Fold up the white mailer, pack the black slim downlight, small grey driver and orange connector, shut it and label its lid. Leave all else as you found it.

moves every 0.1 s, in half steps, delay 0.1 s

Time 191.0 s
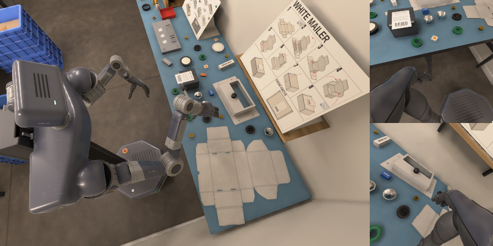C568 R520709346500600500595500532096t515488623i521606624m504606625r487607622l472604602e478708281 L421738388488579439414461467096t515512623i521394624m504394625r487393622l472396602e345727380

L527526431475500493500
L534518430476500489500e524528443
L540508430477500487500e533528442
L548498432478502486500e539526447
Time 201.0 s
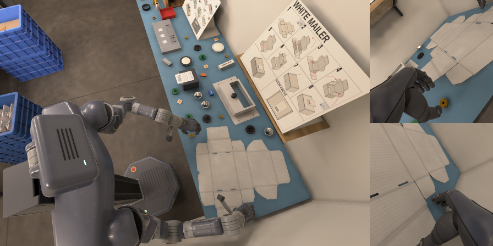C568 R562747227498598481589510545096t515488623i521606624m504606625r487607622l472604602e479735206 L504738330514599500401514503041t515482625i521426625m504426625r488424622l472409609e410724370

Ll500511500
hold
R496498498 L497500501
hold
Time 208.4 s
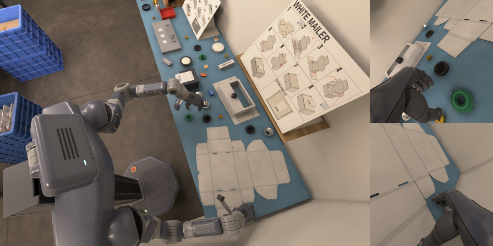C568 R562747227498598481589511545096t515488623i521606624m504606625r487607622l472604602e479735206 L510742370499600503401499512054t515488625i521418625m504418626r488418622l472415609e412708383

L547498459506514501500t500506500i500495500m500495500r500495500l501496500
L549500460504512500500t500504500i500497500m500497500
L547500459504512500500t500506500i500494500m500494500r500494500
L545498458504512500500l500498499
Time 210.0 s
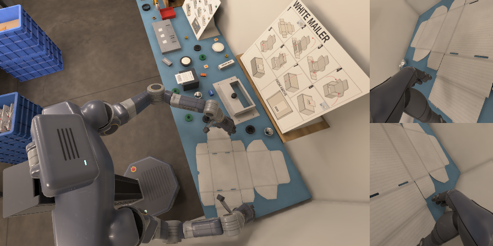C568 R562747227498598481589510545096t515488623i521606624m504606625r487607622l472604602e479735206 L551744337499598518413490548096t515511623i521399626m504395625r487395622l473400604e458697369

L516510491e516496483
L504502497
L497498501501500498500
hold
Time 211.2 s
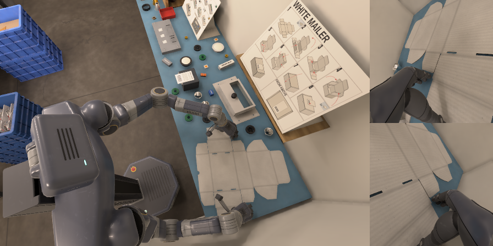C568 R561751228498598481589510545096t515488623i521606624m504607625r487607622l472604602e476737208 L554751335499598519414490550096t515512623i521394624m503393625r487393622l473399604e460698366

R489502503500496500500 L474502497500496500500
R487502502499494502500 L470502497499496502500m501502500
R485500503501494503500m501498501 L464502499501494503500
R484500505501492503500 L458502498502492501500
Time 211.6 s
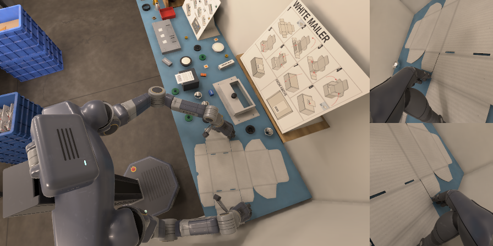C568 R559751228499598481587510548096t515488623i521606624m503608625r487607622l472604602e474737208 L549752334499598518412491547096t515512623i521394624m503393625r487393622l473399604e455701369

R484502505499492502500m502497501 L454502496502492501500m501502501e472508519
R482502504499490502500 L452502497499492502500e472506519
R480502503499490502500 L450502496499492502500m501503501
R479502505499490502500 L448502495501492503500
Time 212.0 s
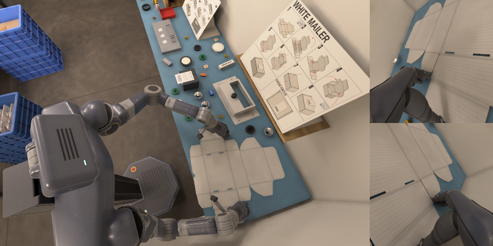C568 R557751229500598481585510552096t515488623i521606624m503608625r487607622l472604602e472738208 L541752334499598518410491542096t515512623i521394624m504392625r487393622l473399604e450702373

R481502506499490502500m502497500 L448502495501492503500i501501500
R482502504501490503500 L450502496501492503500
R482502504501492503500m501497500 L452502497500492504500m501503501
R485502503499492502500m501498501 L456504497500492504500m501503501
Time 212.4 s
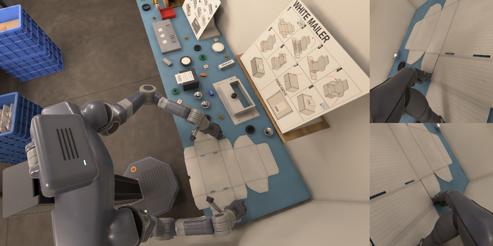C568 R553751230502598482581509558096t515488623i521606624m505606625r487607622l472604602e469739209 L530751333498598518407491536096t515512623i521397625m504393625r487393622l473399604e442706375

R485502503499492502500i501499500 L461504497501494503500i501497499
R487502502499494502500m501498501 L467504498501494503500i501496499
R489502503499496502500 L471504498i501496498e488502505
R490502501499496502500 L476504498501496503500i500497499m500504501e490498506
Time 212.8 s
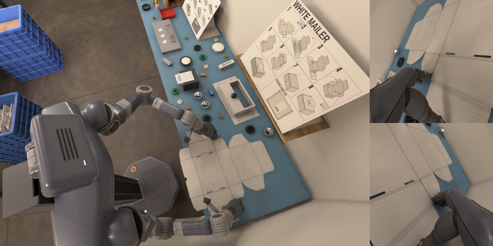C568 R551751230503598482578509562096t515488623i521605624m504606625r487607622l472604602e468739210 L523751332497598518405491531096t515512623i521396625m504393625r487393622l473399604e437709376

R493500501501496503500 L480502499
R502488501501496503500i500501500 L493490505i499500500
R513474500499498502500e535488478 L506476510i500502501m501505500
R514458499m499501500 L509458509m500500499
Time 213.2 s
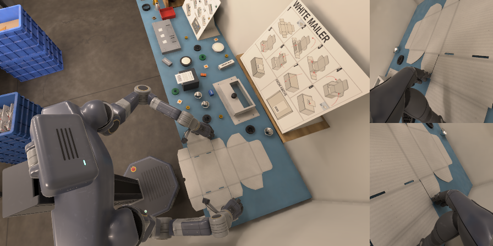C568 R550751231503598482576510564096t515488623i521605624m505605626r487607622l472604602e468739209 L519751332496598518405491530096t515512623i521393624m504395626r487394622l473399604e435708377

R500450500500498500500m499502499 L504450505499498502500m500497499
R473460513500486496500 L505460503487492507500
R449480527502472492500 L507476504475486512500
R440496536502466492500 L510486507471484512500
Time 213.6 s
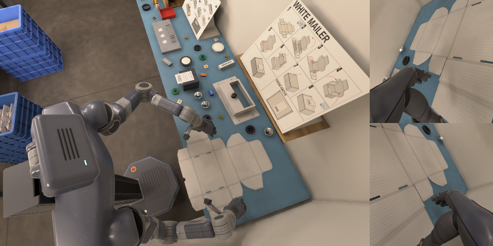C568 R550742232504598482574509567096t515488623i521606624m504606625r487607622l472604602e474737206 L521742333493599514404489527096t515512623i521394624m504394625r487393622l473398604e438704379

R440500536501466489500 L512490507469484511500
R441502534501466489500 L512492507468484512500
R441504534502466492500 L511492506468484512500
R441504534502468492500 L511492506469484511500e505502496
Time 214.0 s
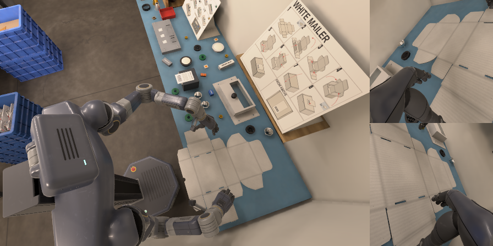C568 R536742241518597486551503586096t515488623i521606624m504606625r487607622l472604602e460742212 L524739334482597486403484518096t515512623i521394624m504394625r487393622l473398604e439706377

R442502532502468492500 L511494508471484512500e506500497
R444502533500466491500 L511494508471484512500e507502495
R444502533500466491500 L511494506471484512500
R444504533502466492500 L511492506471484512500
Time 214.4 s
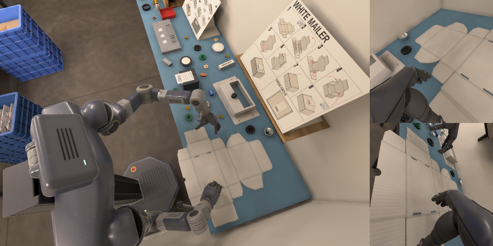C568 R525742248526596492531500595096t515488623i521606624m504606625r487607622l472604602e451743218 L526738335477591465403479511096t515512623i521394624m504394625r487393622l473398604e440706376

R444506533502466492500 L511492506468484512500
R444510531503466490500 L509492505468484512500
R444512531503466490500 L509492505471484512500
R442512532500468491500 L511492506471484512500
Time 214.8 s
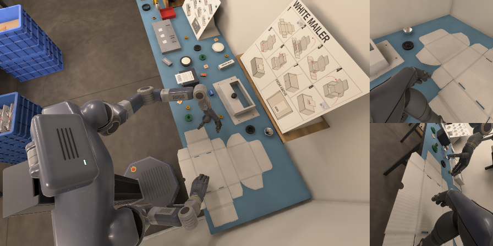C568 R514743255534594501506497600096t515488623i521606624m504606625r487607622l472604602e439742226 L529736335474577442404472505096t515512623i521394624m504394625r487394622l473398604e441708374

R439512533500468491500 L509492505470484513500
R438512530502466492500 L509490505470484513500
R443510526502470492500e447478526 L509490505471484512500
R465504515500482496500e468486517 L510490503471484512500
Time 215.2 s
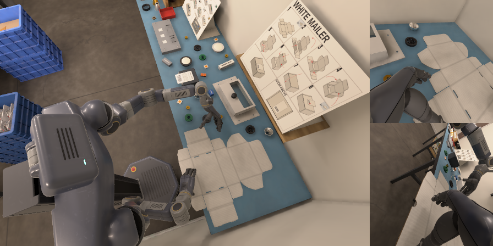C568 R501746263539591511480496598096t515488623i521606624m504606625r487607622l472604602e426738233 L531734336476559423407463501096t515512623i521394624m504394625r487394622l473398604e443709372

L508490502471484512500
L508490502470484513500
L508490502468484512500
L508490502469484511500
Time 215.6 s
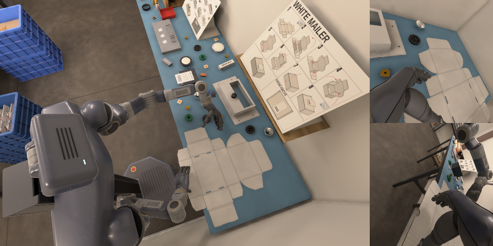C568 R497747265540591514472497596096t515488623i521606624m504606625r487607622l472604602e421736235 L534731336481538409411454499096t515512623i521394624m504394625r487393622l473398604e443711371

L508490502471484512500
L508492502470484513500
L508494502470484513500
L507496499471484512500e493512492
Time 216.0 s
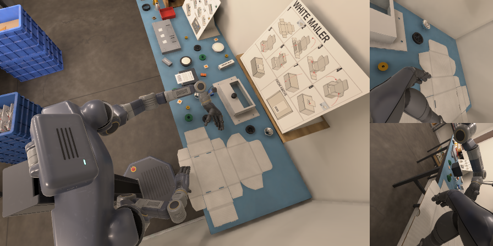C568 R497747265540591514473497596096t515488623i521606624m504606625r487607622l472604602e421736235 L536728337490514402416446500096t515512623i521394624m504394625r487394622l473398604e443714368

L507498499471484512500
L506502501470484513500
L507508499468484512500
L507514499469484511500
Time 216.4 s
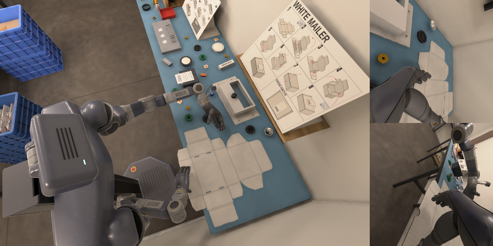C568 R497747265540591514473497596096t515488623i521606624m504606625r487607622l472604602e421736235 L539727337504488401422438504096t515512623i521394624m504394625r487394622l473398604e441719364

L505516498474486511500
L504510497483490507500
L501502498
hold
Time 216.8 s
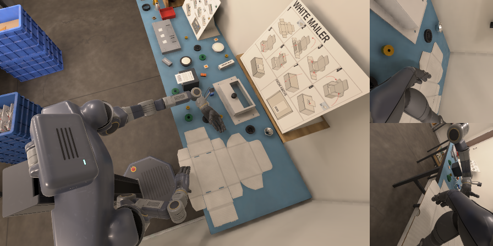C568 R497747265540591514473497596096t515488623i521606624m504606625r487607622l472604602e421736235 L541730337513473405425434508096t515512623i521394624m504394625r487393622l473398604e439722362

hold
hold
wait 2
L499496497
hold
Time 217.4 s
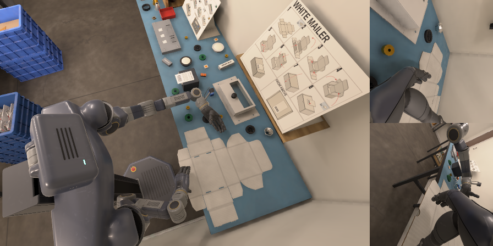C568 R497747265540591514473497596096t515488623i521606624m504606625r487607622l472604602e421736235 L541730338514473405425434508096t515512623i521394624m504394625r487393622l473398604e439722362

L499498497
hold
hold
Re502504492
Re501506480
